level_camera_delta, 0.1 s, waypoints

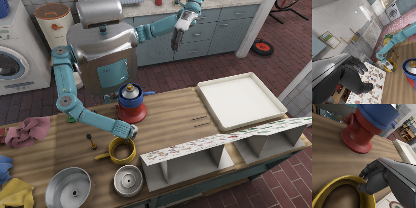R -109 909 455, -13 97 -19, 53 23 82, 14, tips 16 32 124, 24 62 125, 7 60 125. L 112 453 677, -7 98 -16, 41 18 90, 37, tips 15 -21 124, 24 -73 125, 7 -73 125. Base. Camera 1767, 3 79 61, 100 -4 0

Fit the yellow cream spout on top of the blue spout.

R500500500500500500491t499504500i500497500m500494500 L499501500500501500499t500500500i500500500m500501500 B500500500
